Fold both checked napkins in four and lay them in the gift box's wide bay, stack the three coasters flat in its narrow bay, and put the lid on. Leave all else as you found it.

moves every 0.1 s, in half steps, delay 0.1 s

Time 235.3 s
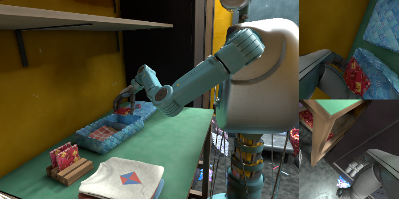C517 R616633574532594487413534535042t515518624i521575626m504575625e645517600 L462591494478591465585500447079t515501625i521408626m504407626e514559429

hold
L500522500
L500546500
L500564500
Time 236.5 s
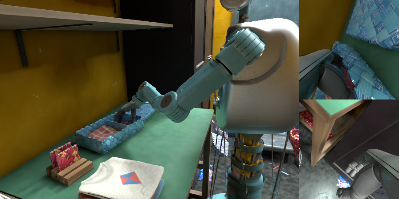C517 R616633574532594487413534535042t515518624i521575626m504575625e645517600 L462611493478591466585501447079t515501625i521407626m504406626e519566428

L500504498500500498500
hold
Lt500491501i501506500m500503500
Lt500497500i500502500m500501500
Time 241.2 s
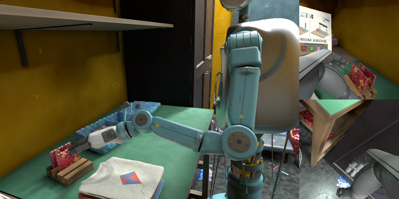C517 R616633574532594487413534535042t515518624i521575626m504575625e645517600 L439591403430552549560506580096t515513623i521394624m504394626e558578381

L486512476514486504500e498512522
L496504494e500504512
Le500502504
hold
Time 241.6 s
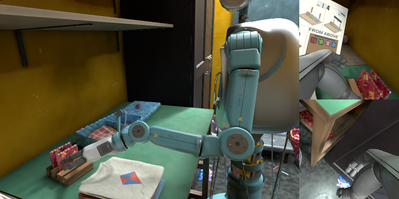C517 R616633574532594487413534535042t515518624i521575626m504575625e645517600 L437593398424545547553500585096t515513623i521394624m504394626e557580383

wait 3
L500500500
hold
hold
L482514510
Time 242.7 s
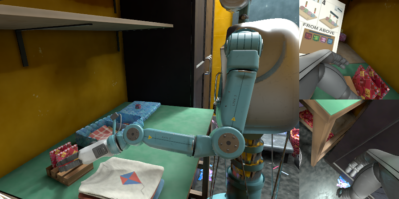C517 R616633574532594487413534535042t515518624i521575626m504575625e645517600 L430599403424545547553500585096t515513623i521394624m504394626e550581391

L464530523
L478518516
hold
hold
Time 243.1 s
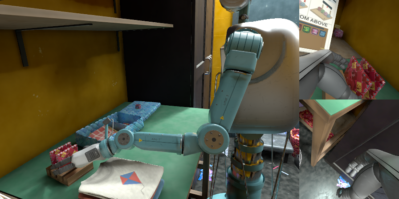C517 R616633574532594487413534535042t515518624i521575626m504575625e645517600 L423603406424545547553500585096t515513623i521394624m504394626e545581397

L500500498
Lt500495502i500508502m500502500
Lt500493502i500510502m500504500
Li500509501m500504500
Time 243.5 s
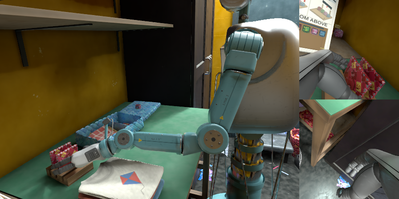C517 R616633574532594487413534535042t515518624i521575626m504575625e645517600 L423603406424545547553500585095t515508624i521400625m504396626e545581397

Lt500495500i500505500m500504500
Lt500496500i500504500m500504500
Li500505500m500504500
Lt500502500i500501500m500505500
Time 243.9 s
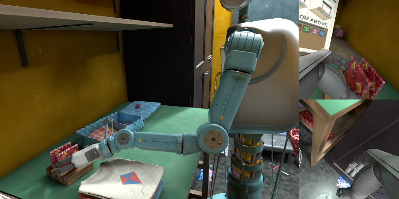C517 R616633574532594487413534535042t515518624i521575626m504575625e645517600 L423603406424545547553500585086t515504624i521406625m504401625e545581397

Li500499500m500505500
Lm500505500
Lm500505500
Lm500505500
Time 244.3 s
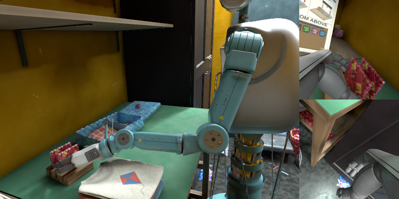C517 R616633574532594487413534535042t515518624i521575626m504575625e645517600 L423603406424545547553500585086t515507624i521405625m504406625e545581397

Lt500498501i500502501m500500499
Lt500492502i500505501m500501500
Lt500486502i500509501m500502500
L500496500t500486502i500509500m500505500
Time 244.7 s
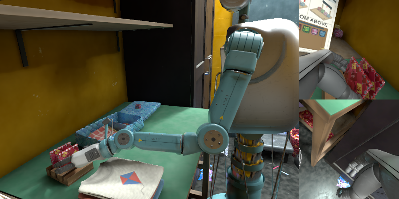C517 R616633574532594487413534535042t515518624i521575626m504575625e645517600 L423603406424545547553500585083t515504625i521407626m504406625e545581397

L500474500
L504448498
L516432490m500505500e509488460
L530430484498502500500
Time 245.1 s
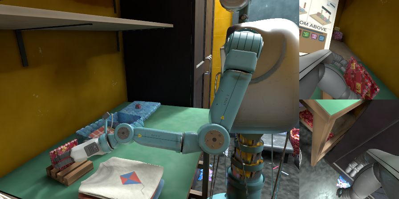C517 R616633574532594487413534535042t515518624i521575626m504575625e645517600 L425594405424545547553500585080t515503625i521409626m504408625e546580392

L544436501488510498500
L552446525476518494500
L549460559464528492500
L545472583456536489500e489470456
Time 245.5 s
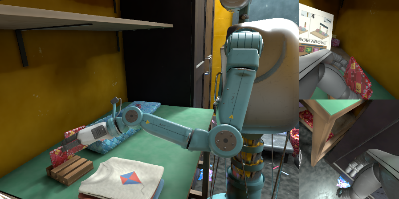C517 R616633574532594487413534535042t515518624i521575626m504575625e645517600 L435583410432556547563511577080t515503625i521409626m504408625e550577382

L541480593452538489500e473466464
L541480595452538489500e462466475
L541480595452538489500e454468489
L541482597452538487500
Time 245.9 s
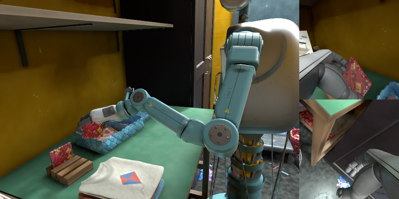C517 R616633574532594487413534535042t515518624i521575626m504575625e645517600 L444579430449576540582528551080t515503625i521409626m504408625e543570377

L539486597452538487500
L535492596452538489500
L531502598452538489500
L527512600452538489500
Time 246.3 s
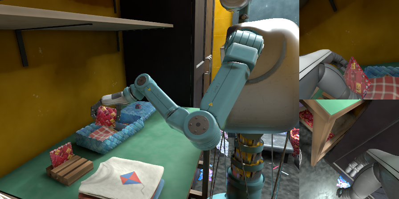C517 R616633574532594487413534535042t515518624i521575626m504575625e645517600 L452579450465591521593532515080t515503625i521409626m504408625e530567384

L523522602452538487500
L519526602452538487500e445486583
L519528604452538489500
L521528602452538489500
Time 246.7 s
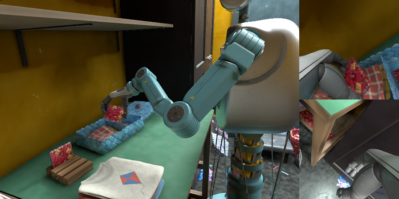C517 R616633574532594487413534535042t515518624i521575626m504575625e645517600 L457584470476597495595523479080t515503625i521409626m504408625e519565402

L523528602454536489500
L521526598456534489500
L517522580462530491500
L513516558474522494500
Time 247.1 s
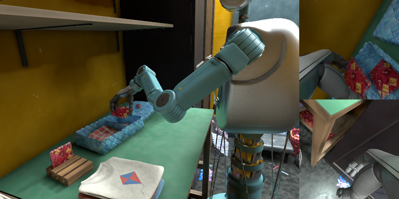C517 R616633574532594487413534535042t515518624i521575626m504575625e645517600 L461590489479593470587504452080t515503625i521409626m504408625e514560423

L508510530486512498500
hold
hold
L500500500
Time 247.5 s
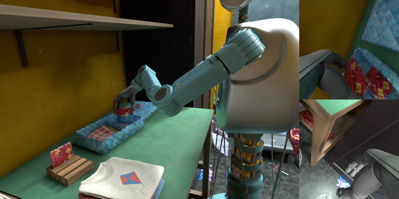C517 R616633574532594487413534535042t515518624i521575626m504575625e645517600 L462591493478591465585500447080t515503625i521409626m504408625e513559428

L500504500
L500522500
L500542500
L500558500
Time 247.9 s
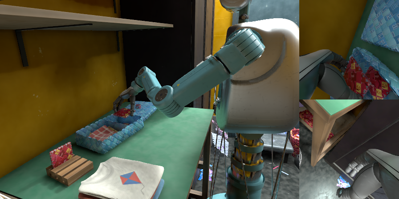C517 R616633574532594487413534535042t515518624i521575626m504575625e645517600 L462595493478591465585500447080t515503625i521409626m504408625e514561428

L500564500t500491501e512514496
L500556500
L500542500
L500532500t500489501i499508500m501505500
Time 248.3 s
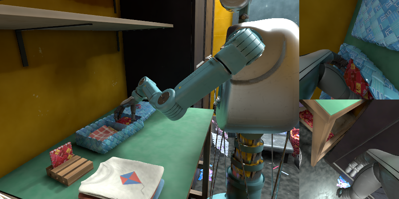C517 R616633574532594487413534535042t515518624i521575626m504575625e645517600 L462607493478591465585500447080t515503625i521409626m504408625e517563428

L500526500
L500516500
hold
L500504498500500498500
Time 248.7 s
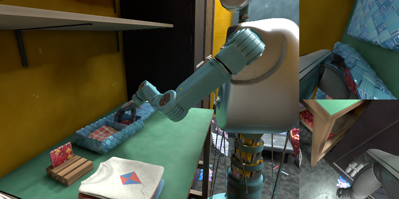C517 R616633574532594487413534535042t515518624i521575626m504575625e645517600 L462610493478591465585501447079t515503625i520410625m504409625e518564428

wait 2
Lt500491501i501505501m500503500
Lt500497500i500502500m500501500
Lt500501500i500499500m500499500
Lt500501500i500499500m500499500
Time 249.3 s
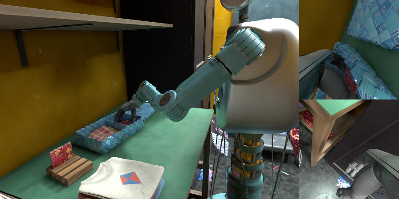C517 R616633574532594487413534535042t515518624i521575626m504575625e645517600 L462610493478591466585501447080t515504624i520409625m504408625e518564428

Lt500501500i500498500m500498500
Lt500502500i500498500m500497500
Lt500505499i500493500m500492500
Lt500506499i500489500m500487500
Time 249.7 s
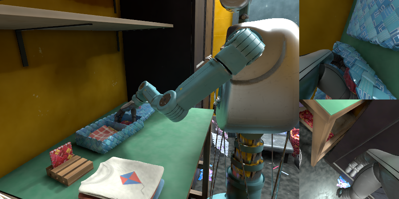C517 R616633574532594487413534535042t515518624i521575626m504575625e645517600 L462611493478591465585500447086t515507624i520406625m504405625e518565428

Li501492500m500490500
Li501494499
hold
hold
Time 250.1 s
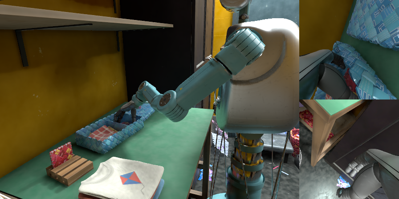C517 R616633574532594487413534535042t515518624i521575626m504575625e645517600 L462610493479591465585500447096t515512623i521394624m504394625e518564428

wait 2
L500496500
L500472500
L500444500
L500422500
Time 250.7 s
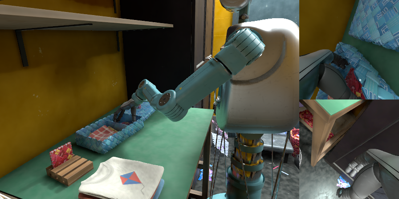C517 R616633574532594487413534535042t515518624i521575626m504575625e645517600 L462605493478591466585500447096t515512623i521394624m504394625e516563427

L500412496502498500500
L496418474512490502500
L491432446524482504500e491496440
L487452418536472508500e503510410
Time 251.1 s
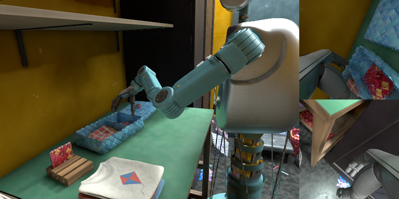C517 R616633574532594487413534535042t515518624i521575626m504575625e645517600 L461588488479594473588506453096t515512623i521394624m504394625e514560421

L485466400544466511500
L485474392548462511500
L485474392548462509500
L485474392548462509500
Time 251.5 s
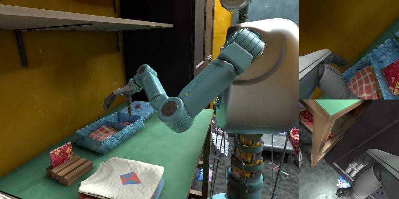C517 R616633574532594487413534535042t515518624i521575626m504575625e645517600 L458581467475597499595525482096t515512623i521394624m504394625e520565399

L485476392546462511500
L481484394546462511500e557500411
L475494400548464511500e561498421
L465510404548464511500e563506441
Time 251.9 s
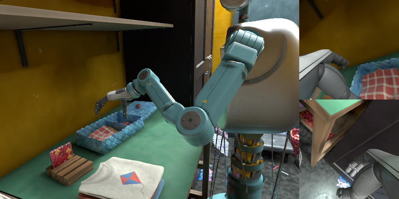C517 R616633574532594487413534535042t515518624i521575626m504575625e645517600 L454577446464590525593532518096t515512623i521394624m504394625e533565380

L457526407548462511500e563518463
L451534411548462511500
L451538411548462511500
L451540411548462513500
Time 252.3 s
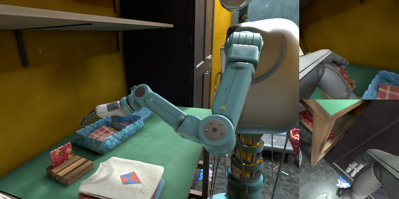C517 R616633574532594487413534535042t515518624i521575626m504575625e645517600 L444583427449575543581525553096t515512623i521394624m504394625e545570375

L451540413548462513500
L451540415546462511500e521534540
L453540419544464509500e509530544
L461532435536470508500e501524542
